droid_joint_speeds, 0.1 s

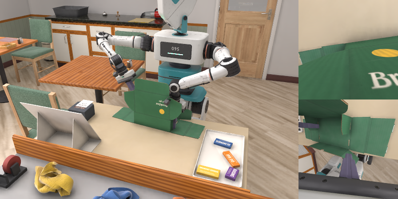R joints 110 76 -121 130 110 -59 49, 313 -193 114, -7 47 -88, -10 -88 -46, 0. L joints 93 26 -115 104 -93 67 -103, 411 95 15, 0 0 -100, -2 -100 0, 2. Torso joints 339. Base. Camera 1638 511 845, -81 -38 -45, -42 91 -1

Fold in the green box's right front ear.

[-0.29, 0.80, -0.10, -0.14, 0.50, -0.34, -0.98, 1.00, 0.00, 0.00, 0.00, 0.00, 0.00, 0.00, 0.00, 0.97, 0.000, 0.000, 0.000, 0.00]
